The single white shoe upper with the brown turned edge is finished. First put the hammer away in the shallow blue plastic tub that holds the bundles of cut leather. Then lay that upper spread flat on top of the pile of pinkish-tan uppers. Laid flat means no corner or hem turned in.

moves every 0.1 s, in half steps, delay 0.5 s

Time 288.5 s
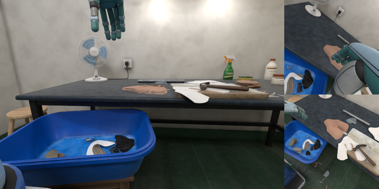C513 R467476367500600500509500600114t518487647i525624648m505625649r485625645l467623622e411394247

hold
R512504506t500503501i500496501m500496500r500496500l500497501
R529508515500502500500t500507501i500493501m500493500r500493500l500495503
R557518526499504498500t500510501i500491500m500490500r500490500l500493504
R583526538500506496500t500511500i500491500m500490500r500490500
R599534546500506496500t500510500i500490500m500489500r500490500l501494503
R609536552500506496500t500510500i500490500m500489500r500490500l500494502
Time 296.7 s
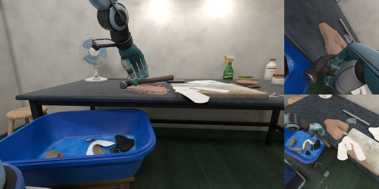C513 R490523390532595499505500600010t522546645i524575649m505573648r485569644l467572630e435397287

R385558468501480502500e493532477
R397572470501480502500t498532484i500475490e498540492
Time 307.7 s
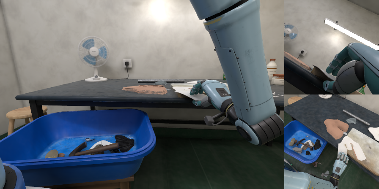C513 R556538386484543589492409542019t518536648i525571650m505574649r485574645l467577630e511454302

Rt499506500m500495500r500494500l500494500
Rt499507500m500495500r500494500l500494500
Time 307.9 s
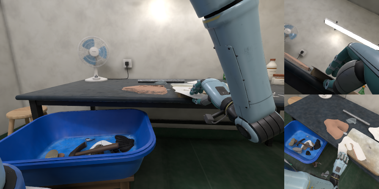C513 R556537386484543589492409542012t518539648i525567650m505571649r485570645l467573630e510453302

Rt500508499m500494500
Rt500504498m500494499
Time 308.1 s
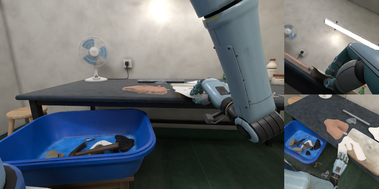C513 R556537386484543589492409542006t518542648i525563650m505568649r485567645l467569630e510453302

Rt502521493i498491497m500495497
Rt504537484i497482493m501492495
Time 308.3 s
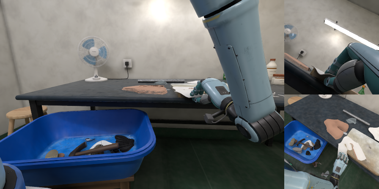C513 R556536386484542589492409542001t518544649i526560649m505565649r485563645l467565630e510453302

Rt507549475i497476489m501489493
Rt507547475i499475488
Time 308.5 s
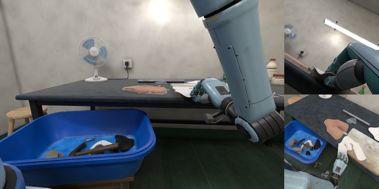C513 R556536386484542589492409542000t517545650i526560649m505563650r485559645l467561630e510453302

hold
hold
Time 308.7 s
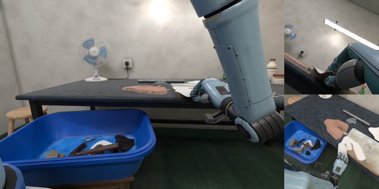C513 R556536386484542589492409542000t517544649i526560649m505560650r485558645l467560630e510453302

hold
R499482507
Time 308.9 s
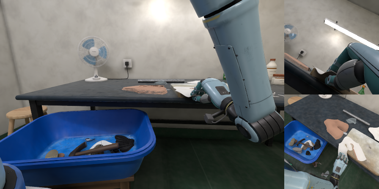C513 R556537386484542589492409542000t516547649i522560649m505561650r485558645l467560630e510453302

R498460514
R495436522
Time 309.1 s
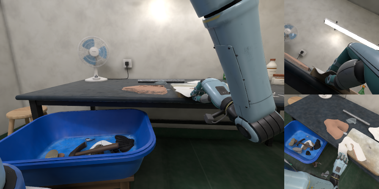C513 R556537386484542589492409542000t517548649i525560650m504561650r485558645l467560630e510453302

R495422527
R491416537500498500500
R489414552500496500500
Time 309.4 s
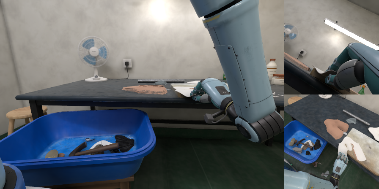C513 R556536386484542589492409542000t517548649i525560650m504561650r485558645l467560630e510453302

R485424571500492500500
R481436586497490499500
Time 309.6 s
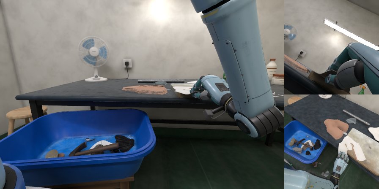C513 R556532388484542589492409542000t517549649i525560650m504561649r485558645l467560630e509451303

R479450601497488499500
R477460609496488500500
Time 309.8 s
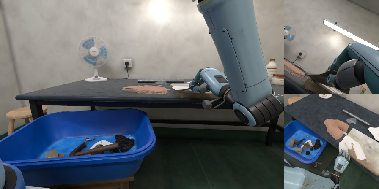C513 R555525390484543589492410542000t517549649i525560650m504561649r485558645l467560630e506447303

R472470613496486500500
R467474611495484498500
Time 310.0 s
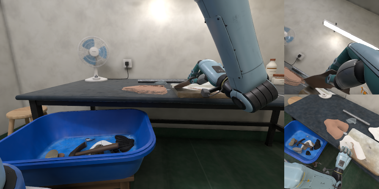C513 R554518395483543589492410542000t517549649i525560650m504561649r485558645l467560630e503442304

R455480606495482498500
R440484597496480497500
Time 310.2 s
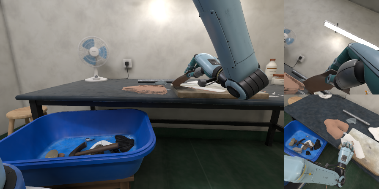C513 R552512403480544588490410543000t517549649i525560650m504561649r485558645l467560630e501440307

R424496583494480496500
R413504568494478496500
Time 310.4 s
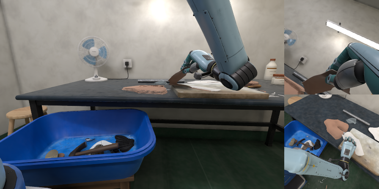C513 R550509413476545586488411544000t517549649i525560650m504561649r485558645l467560630e500439312

R406512549494478496500
R401520534494478496500
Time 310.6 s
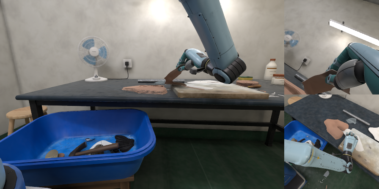C513 R547507423472547584485412544000t517549649i525560650m504561649r485558645l467560630e499439317

R403530520494476496500
R410540507494474496500
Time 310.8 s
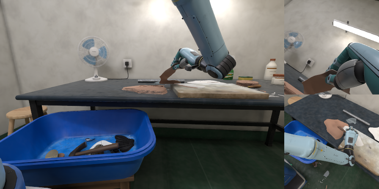C513 R541506431467548581482412545000t517549649i525560650m504561649r485558645l467560630e499440322

R436554491494474496500
R457562476494476496500
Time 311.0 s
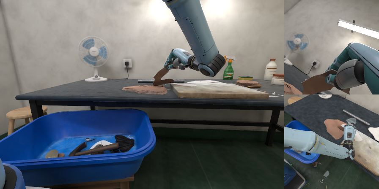C513 R533507437462551577478414546000t517549648i525560650m504561649r485558645l467560630e496440326

R483564464494480496500
R499562461496482495500
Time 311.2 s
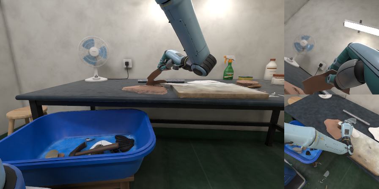C513 R523509440457553574473415546000t517549648i525560650m504561649r485558645l467560630e494440329

R507558459496484497500
R509554463496486497500e522538500
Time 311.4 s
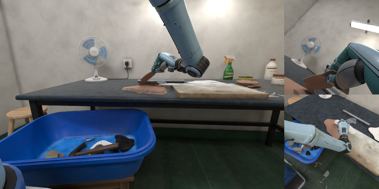C513 R515512440452555569469416545000t517549648i525560650m504562650r485558645l467560630e492440331

R506544471496488497500
R503532479496492497500
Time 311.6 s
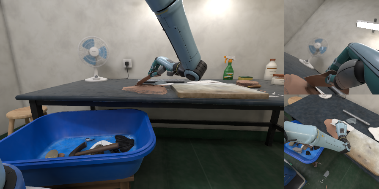C513 R512518438448557564464418544000t517549648i525560650m504562650r485558645l467560630e493442333

R503516488497494499500
hold
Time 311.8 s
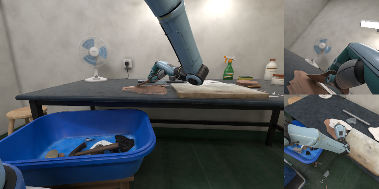C513 R512524434446558561461419543000t517549648i525560650m504562650r485558645l467560630e495445333

hold
hold
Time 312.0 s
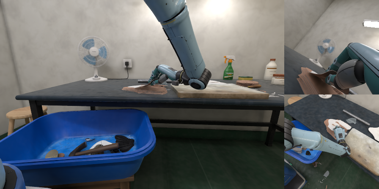C513 R512529430444559558459419542000t517549648i525560650m504562650r485558645l467560630e497448334

Rt507544476
R500500500t505531485i498486493m501495496r500506500l499505500
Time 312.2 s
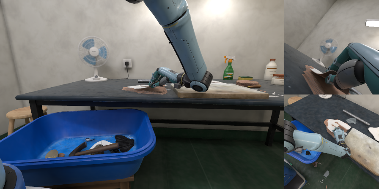C513 R513531429443560556457420542000t517549648i525560650m504562650r485558645l467560630e498451334

Rt502503496i500508500m501509499r500511500l499513501
Rt501483499i500519499m500518500r499526502l500521500
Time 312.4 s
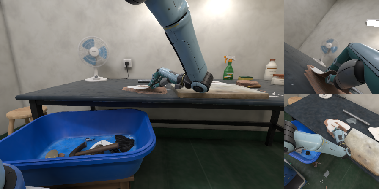C513 R513532428442560555457420542000t517549648i525560650m504562650r485558645l467560630e499451334

Rt501478500i501519499m500516500r500519500l501515500
Rt500479501i500515499m500512500r501510499l501508499
Rt500492501i500506500m500504500r501502498l501505499
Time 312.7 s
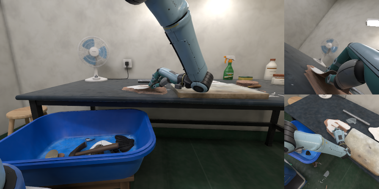C513 R513532428442560555457420542000t517549648i525560650m504562650r485558645l467560630e499451334

Ri500500501
Rt500501501r500501500l500503500
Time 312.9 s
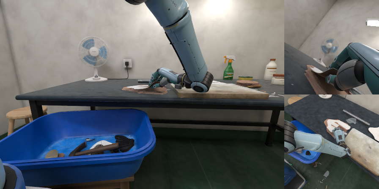C513 R513532428442560555457420542000t517550646i525566650m505567649r485566645l466569631e499451334

Ri500499500
R501500497t500501500
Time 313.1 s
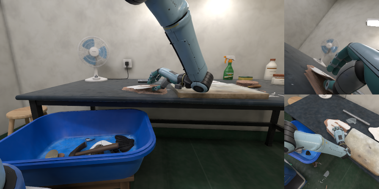C513 R513532428442560555457420542028t518533647i525579649m505579649r485581646l467580630e499451334

R509498487
R520496473
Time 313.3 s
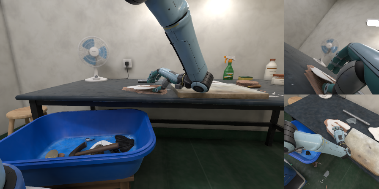C513 R513532428442560555457420542036t518528648i525583649m505582649r485581644l467582630e499451334

R529494459
R533494453
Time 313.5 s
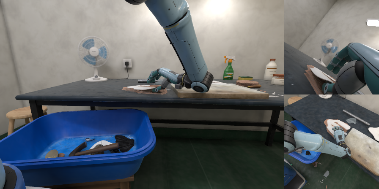C513 R513532428442560555457420542035t518529648i525581650m505582649r485582645l467584630e499451334

R536494450
R537490447500502500500
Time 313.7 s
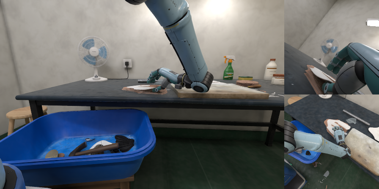C513 R513532428442560555457420542034t518529648i525581649m505581649r485582645l467584630e499451334

R535476439499504498500
R532458432496508495500
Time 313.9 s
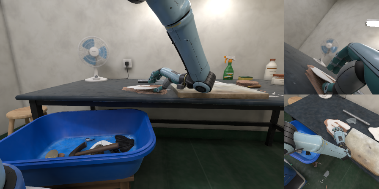C513 R515532425443560555457420542034t518530648i525581649m505581649r485582645l467584630e500451332

R525442428493512495500
R521430428492516493500
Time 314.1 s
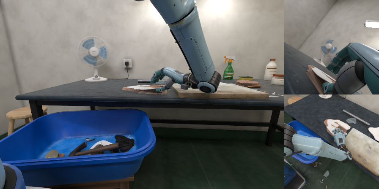C513 R518531421443560556457420542034t518530648i525581649m505581649r485582645l467584630e501451330

R516426428492516493500
R516426431492516493500
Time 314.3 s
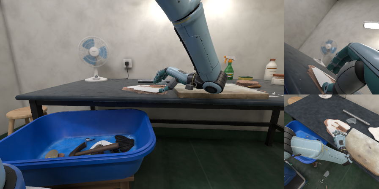C513 R521530416443560556457420542034t518530648i525581649m505581649r485582645l467584630e502450328

R513438443493512495500
R511452457494510496500
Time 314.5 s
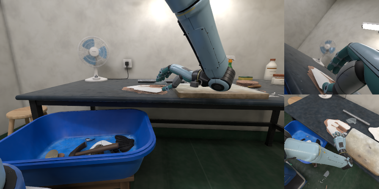C513 R524526410445562557457421544034t518530648i525581649m505581649r485582645l467584630e502447323

R506474475
hold
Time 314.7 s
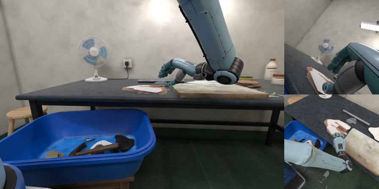C513 R526520403450564558458423548034t518530648i525581649m505581649r485582645l467584630e500440317

hold
R500498500
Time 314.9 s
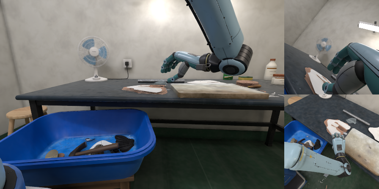C513 R528514397454566559459425552034t518530648i525581649m505581649r485582645l467584630e496433311

hold
hold
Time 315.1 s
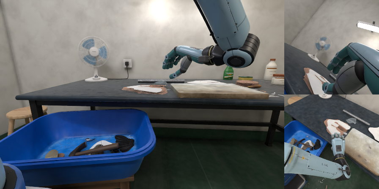C513 R529510394457568559460427555034t518530648i525581649m505581649r485582645l467584630e493428307

hold
hold
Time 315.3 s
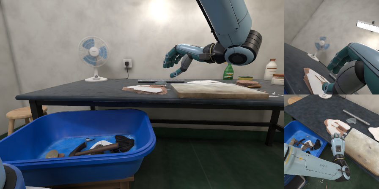C513 R529509393457568559460427555034t518530648i525581649m505581649r485582645l467584630e492427306

hold
hold
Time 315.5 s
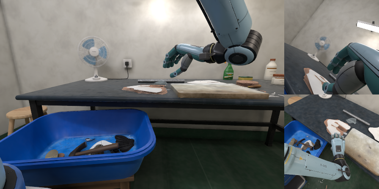C513 R529509393457568559460427555034t518530648i525581649m505581649r485582645l467584630e492427306

hold
hold
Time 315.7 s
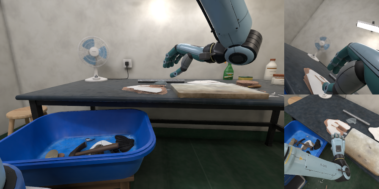C513 R529509393457568559460427555034t518530648i525581649m505581649r485582645l467584630e492427306

hold
hold
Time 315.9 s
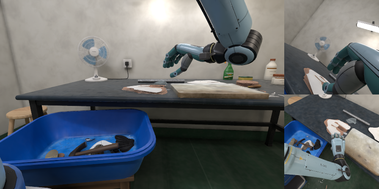C513 R529509393457568559460427555034t518530648i525581649m505581649r485582645l467584630e492427306

done
